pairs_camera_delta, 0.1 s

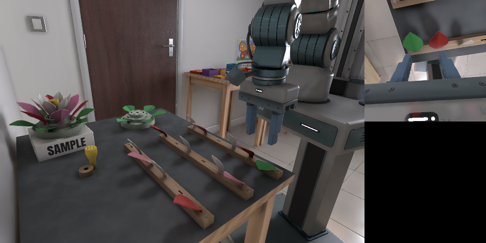R 181 28 478, 5 91 41, -53 -33 78, 50. Base. Camera 1080, 2 -93 -37

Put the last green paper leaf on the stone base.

position x=+19 y=+18 z=-11 rotation rx=-0.5 ry=-3.8 rz=-1.2
